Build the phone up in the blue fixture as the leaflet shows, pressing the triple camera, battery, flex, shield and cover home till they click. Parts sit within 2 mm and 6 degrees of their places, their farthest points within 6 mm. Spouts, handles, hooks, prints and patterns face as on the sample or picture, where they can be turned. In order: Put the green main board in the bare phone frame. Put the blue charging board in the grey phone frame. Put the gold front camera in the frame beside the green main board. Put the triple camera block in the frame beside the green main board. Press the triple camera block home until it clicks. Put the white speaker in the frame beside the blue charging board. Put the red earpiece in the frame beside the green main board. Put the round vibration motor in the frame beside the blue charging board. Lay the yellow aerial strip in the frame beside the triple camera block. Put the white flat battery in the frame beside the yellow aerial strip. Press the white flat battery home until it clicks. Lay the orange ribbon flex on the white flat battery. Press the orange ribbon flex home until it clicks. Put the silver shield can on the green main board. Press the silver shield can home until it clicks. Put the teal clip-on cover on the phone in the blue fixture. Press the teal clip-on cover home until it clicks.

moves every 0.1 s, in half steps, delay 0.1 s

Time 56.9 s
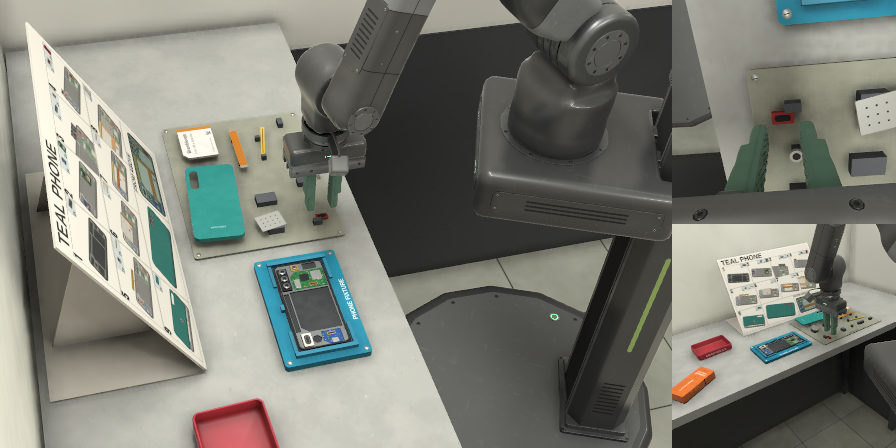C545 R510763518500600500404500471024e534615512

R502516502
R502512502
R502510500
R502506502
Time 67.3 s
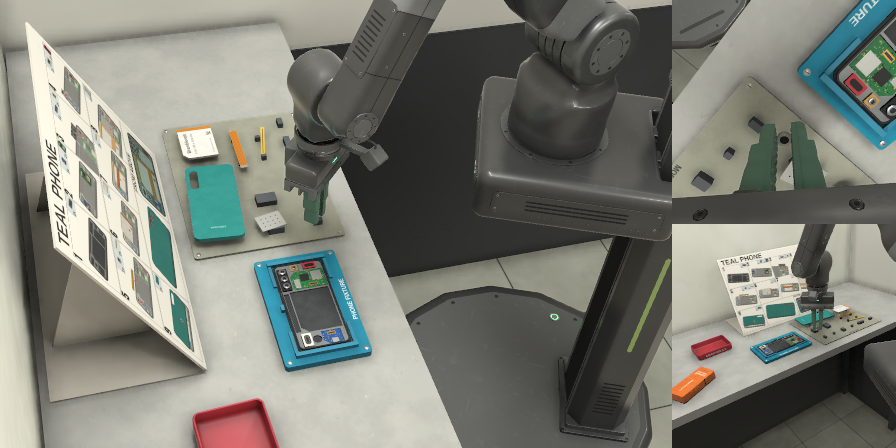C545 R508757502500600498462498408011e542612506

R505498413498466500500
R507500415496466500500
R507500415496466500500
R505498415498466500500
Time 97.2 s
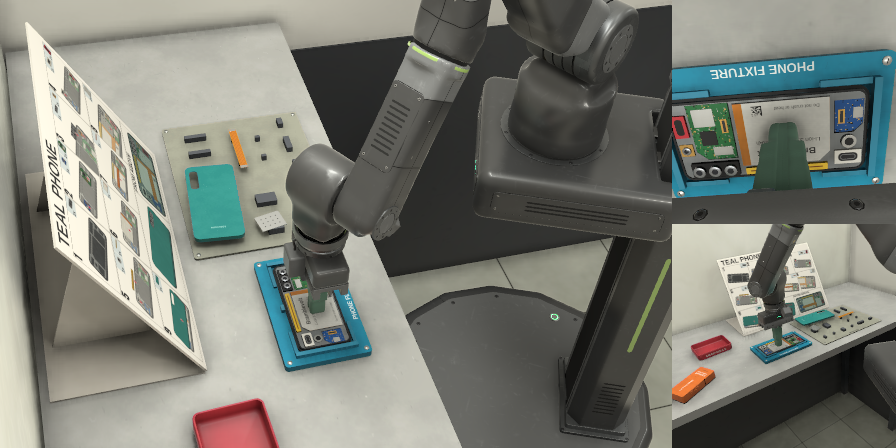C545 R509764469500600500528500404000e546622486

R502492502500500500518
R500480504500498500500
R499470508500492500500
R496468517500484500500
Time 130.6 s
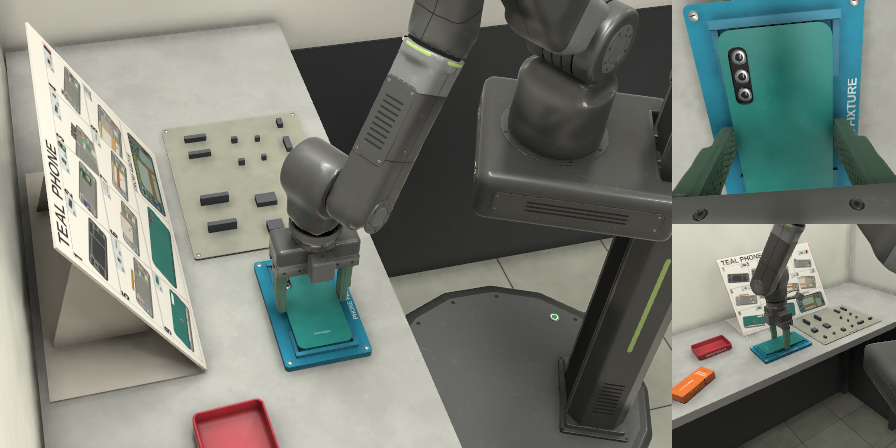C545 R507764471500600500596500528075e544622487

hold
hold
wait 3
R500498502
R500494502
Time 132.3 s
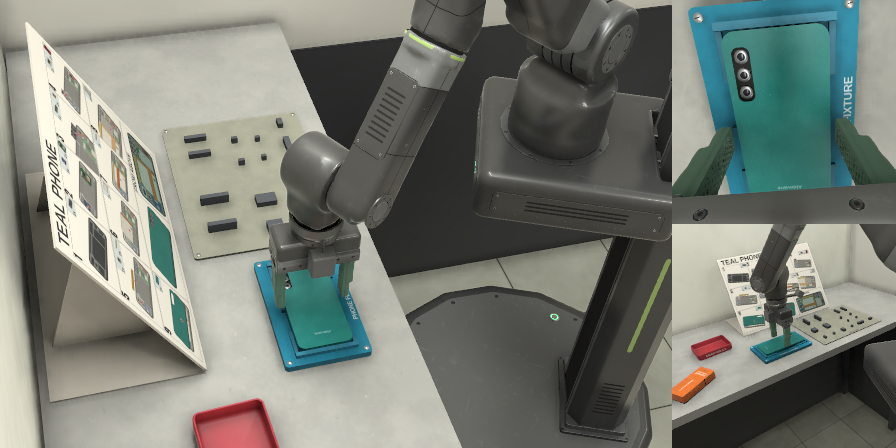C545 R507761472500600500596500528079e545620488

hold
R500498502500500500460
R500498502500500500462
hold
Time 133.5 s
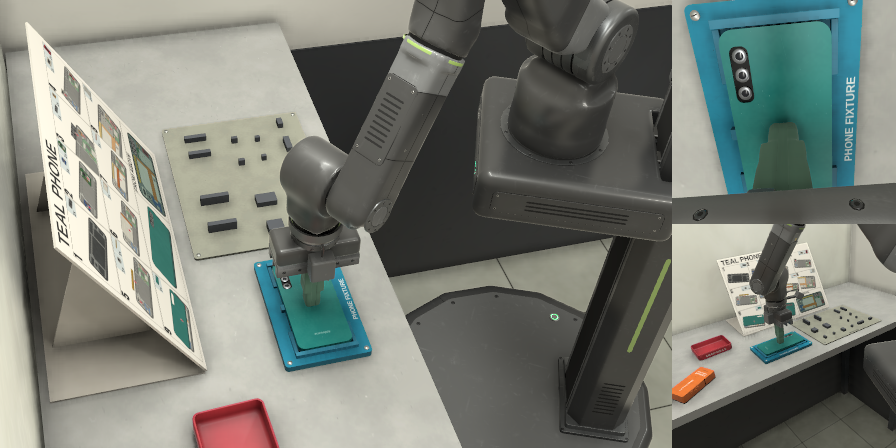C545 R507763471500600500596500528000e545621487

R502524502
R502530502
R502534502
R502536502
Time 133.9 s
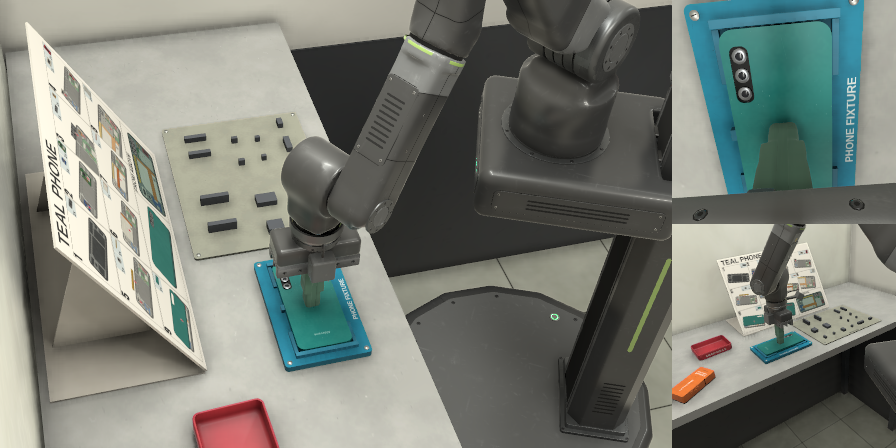C545 R507763471499600500596501528000e544622487

hold
R502530502500500498500
R502522502
R502512502
R502506502
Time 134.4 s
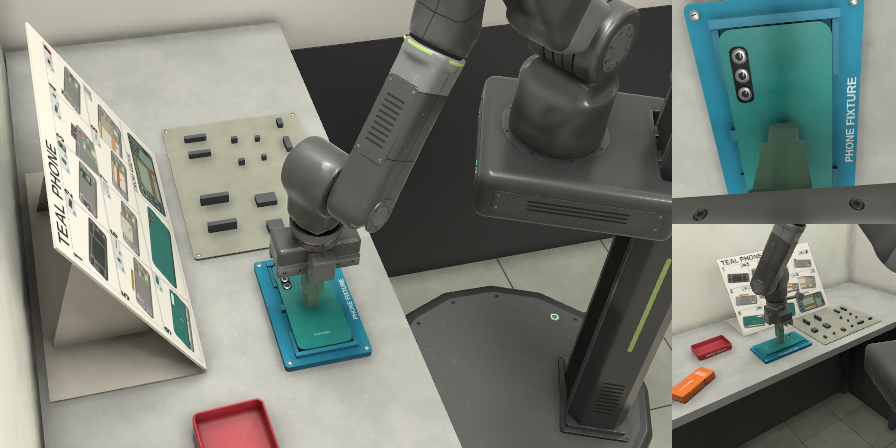C545 R507763471500600500596500528000e544622487

R502502502
hold
hold
R502496502500500500540
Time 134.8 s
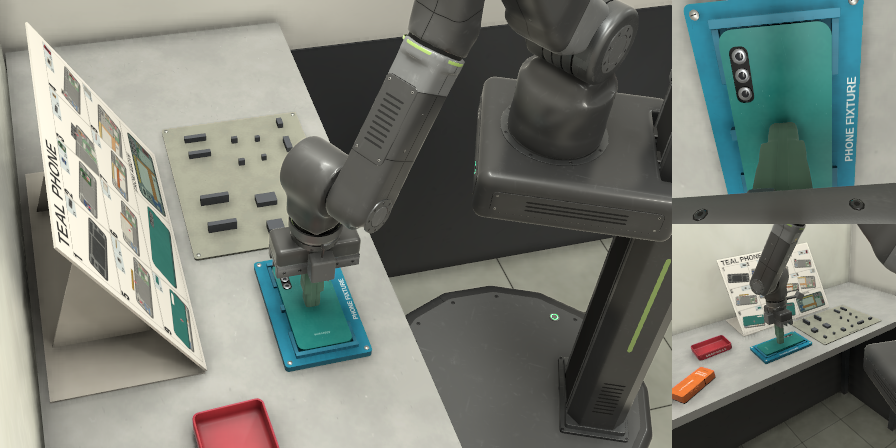C545 R507763471500600500596500528000e545621487

R502484502500500500540
R501460506500500500540
R497438512500500500540
R495424529500500500540
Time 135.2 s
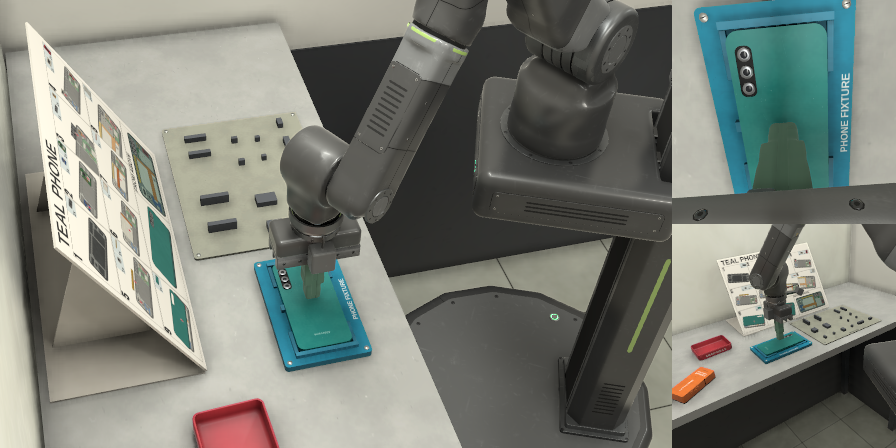C545 R507755472500600500596500528018e548616492

R490420541500500500540
R489424545500500500540
R488434541500500500540
R493456531500500500532
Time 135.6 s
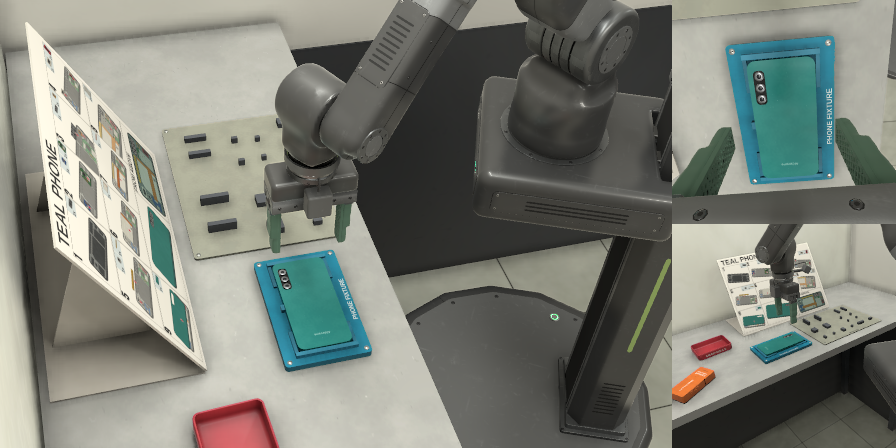C545 R504739481500600500596500528098e554606504

R498478516
R499492506
hold
hold
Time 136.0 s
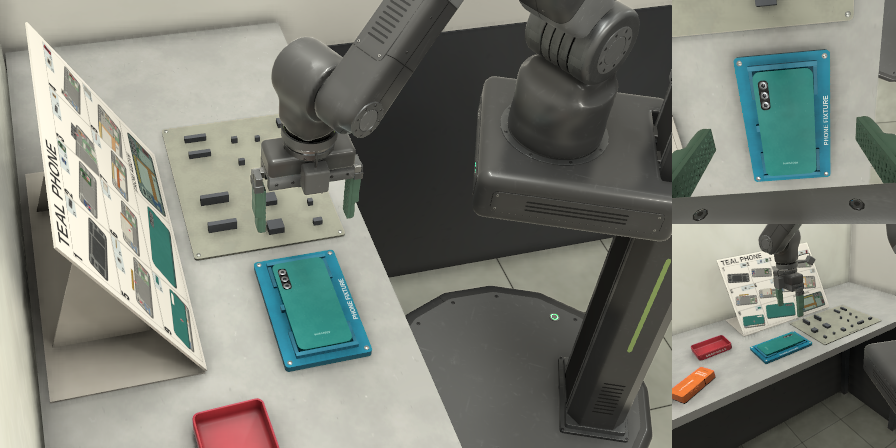C545 R503736483500600500596500528110e555604507

hold
hold
hold
hold
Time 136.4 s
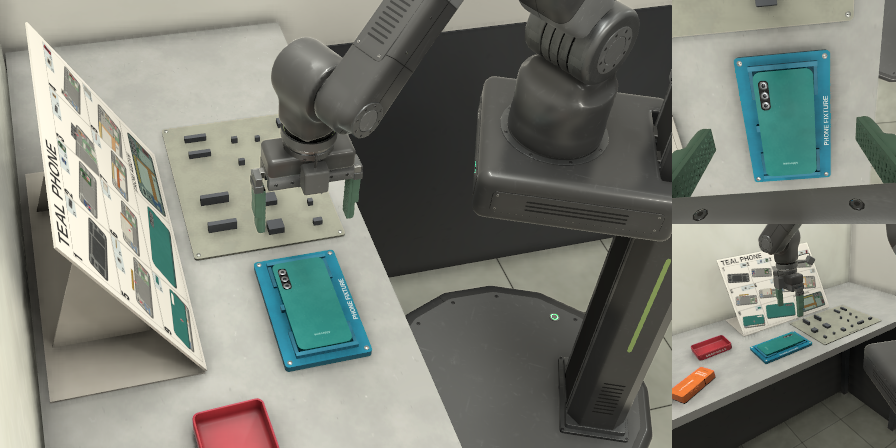C545 R503736483500600500596500528110e555604507

hold
hold
hold
hold
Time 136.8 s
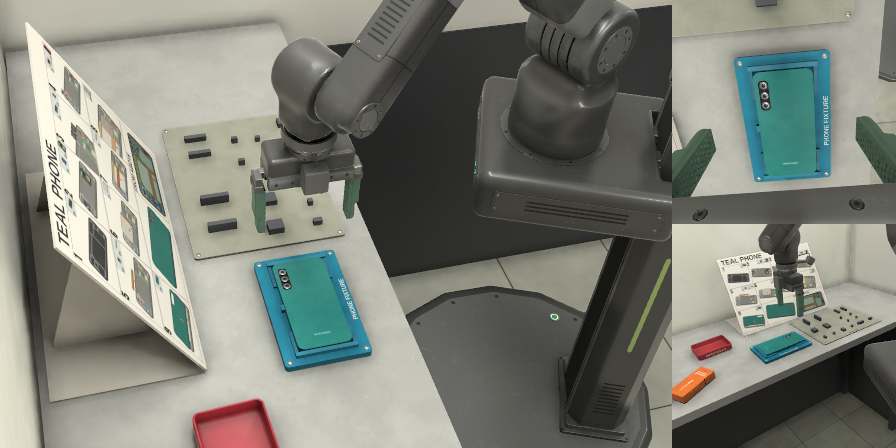C545 R503736483500600500596500528110e555604507

done
